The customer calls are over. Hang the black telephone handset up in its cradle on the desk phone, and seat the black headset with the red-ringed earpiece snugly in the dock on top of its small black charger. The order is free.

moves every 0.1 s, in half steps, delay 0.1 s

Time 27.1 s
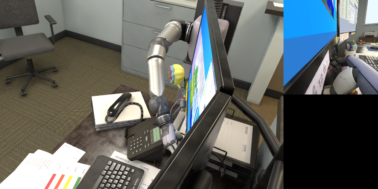C537 R552660380571559462462487408045t513510605i519569605m505567605r492536547e530615488

R501510506494502498500
R500514507494502498500
R502512508494502498500
R500512507494500498500
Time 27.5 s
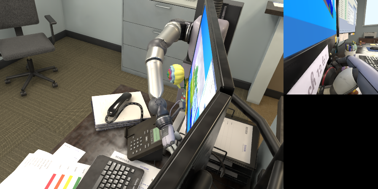C537 R552662380572557460461485409045t513510605i519569605m505567605r492536547e528617489

R501512506494500498500
R501512503
R501514503
R502512501
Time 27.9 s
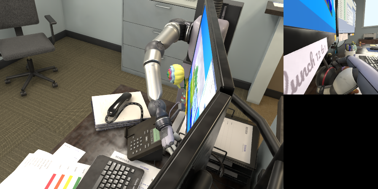C537 R552664381572555458461482410045t513510605i519569605m505567605r492536547e526621490

hold
hold
hold
R502500501t501528494i498485498m500487497
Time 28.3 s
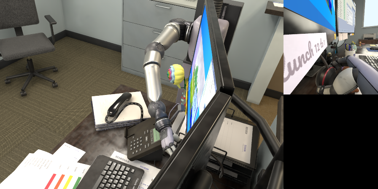C537 R552665381572555458461482410045t513510605i520569605m505567605r492536547e526622490

R502498501t500510499i499495500m500495499
Rt500499500i500501500m500501500
R502498501t500498500i500502500m500502500
Rt500497500i500503500m500503500
Rt500497500i499504500m500504500
Rt500489499i500511500m500511500r500499504
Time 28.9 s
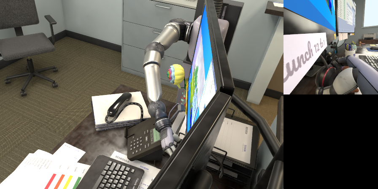C537 R552665381572555458461482410052t513506605i520572605m505571605r492536547e526622490

R501494503t500488500i500512500m500512500
R497484508t500492500i500507500r500499504
R491470513500502500500i500501500r500499504
R480454523m500501500r500499504
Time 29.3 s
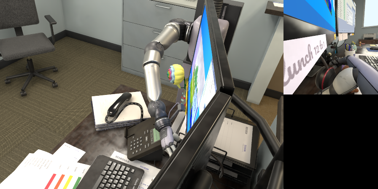C537 R551664381572555458461482410076t513495605i520584606m505583606r492535551e525621490

R469444530r500499503
R460446531t500501500
R458454527500498500500
R468470520
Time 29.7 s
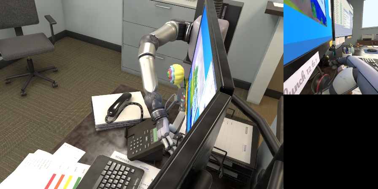C537 R546657385572555457460482410074t513496605i520583606m505583606r492534555e519615494

hold
hold
hold
hold
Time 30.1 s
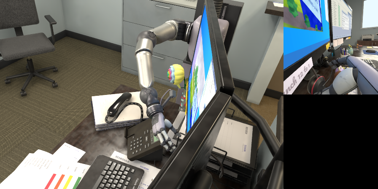C537 R543654387572555458461482410074t513496605i520583606m505583606r492534555e516612497

R488488514498492506500
R473480530498484511500e487468516
R456472552497474519500
R447470570496468524500
R445472584496462528500
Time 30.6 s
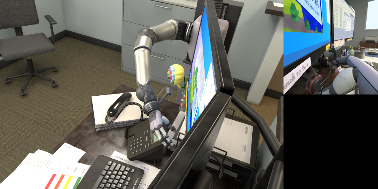C537 R540652390572558462468480408074t513496605i520583606m505583606r492534555e515608498

R444474592495460530500
R448480600495458530500
R451482604494458532500
R453486608494458532500
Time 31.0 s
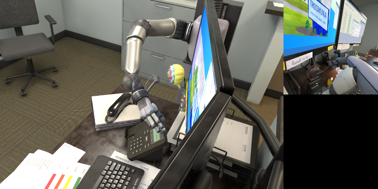C537 R530648404569568474490473404074t513496605i520583606m505583606r492534555e508601506

R455490609492458531500
R456492610492458531500
R459494610492458531500
R457498608491458532500
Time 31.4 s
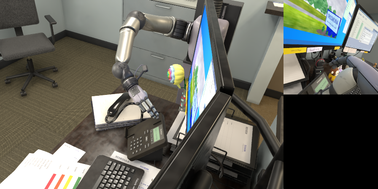C537 R523647421561578485516470406074t513496605i520583606m505583606r492534555e502596517

R457502608491458532500
R457506606491458532500
R455510605492458531500
R454514599492458531500
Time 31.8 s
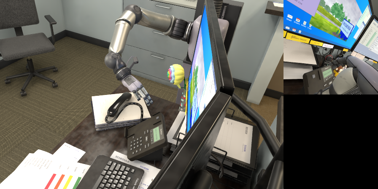C537 R515648438549587493541470414074t513496605i520583606m505583606r492534555e498593527

R453520596491460532500
R450528591492460533500
R447534587492460533500
R446546579494460534500
